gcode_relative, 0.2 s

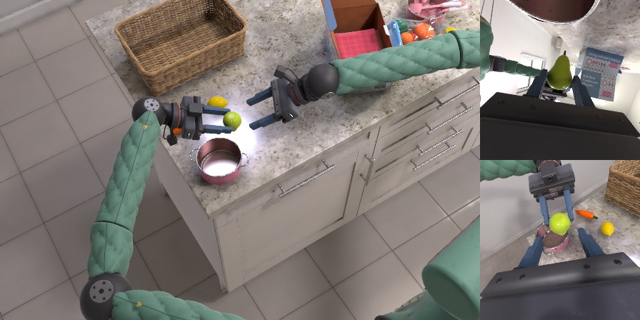R 779 60 183, 37 78 -51, 90 -43 -1, 68. L 811 126 159, -40 -85 -33, 90 -43 -1, 48. Camera -45 522 1500, 47 -23 -85, -51 -86 -5

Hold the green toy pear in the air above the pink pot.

T1 G91 G1 X-0.4 Y-0.2 Z0.5
T2 G91 G1 X0.0 Y-0.7 Z-0.3 A0.0 B0.0 C0.0 S44.7
